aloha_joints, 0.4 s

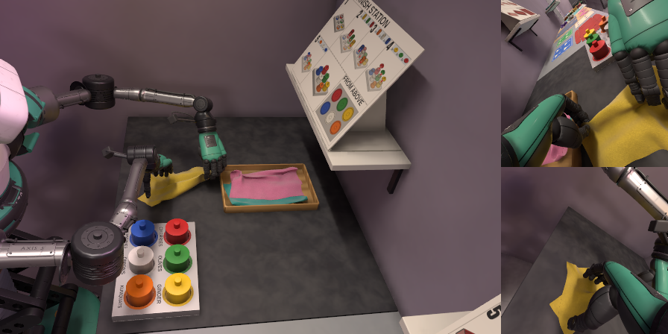R joints 98 3 -92 89 -103 51 -168, 431 224 827, 0 1 -100, 23 97 1, 82, tips 15 -1 125, 21 94 126, 4 98 125, -13 95 122, -28 96 107. L joints 84 55 -68 74 111 -73 -63, 597 270 822, 1 -1 -100, -25 97 -1, 0, tips 14 -45 122, 21 -56 126, 4 -56 124, -13 -52 122, -27 -54 109. Torso joints 159. Base. Camera 545 -733 1694, 14 76 -64, 99 -11 10
[1.461, 0.960, -1.190, 1.296, 1.930, -1.266, -1.103, 0.00, 0.014, -0.045, 0.122, 0.021, -0.056, 0.126, 0.004, -0.056, 0.124, -0.013, -0.052, 0.122, -0.027, -0.054, 0.109, 1.711, 0.057, -1.603, 1.556, -1.796, 0.886, -2.930, 0.85, 0.015, -0.001, 0.125, 0.021, 0.094, 0.126, 0.004, 0.098, 0.125, -0.013, 0.095, 0.122, -0.028, 0.096, 0.107, 0.159, 0.000, 0.000, 0.000]

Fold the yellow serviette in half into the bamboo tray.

[1.461, 0.960, -1.190, 1.296, 1.930, -1.266, -1.103, 0.00, 0.017, -0.059, 0.116, 0.021, -0.043, 0.121, 0.005, -0.053, 0.122, -0.013, -0.052, 0.122, -0.027, -0.054, 0.109, 1.710, 0.099, -1.604, 1.590, -1.791, 0.885, -2.939, 0.73, 0.015, 0.005, 0.125, 0.021, 0.089, 0.126, 0.004, 0.089, 0.125, -0.013, 0.088, 0.122, -0.028, 0.089, 0.109, 0.159, 0.000, 0.000, 0.000]
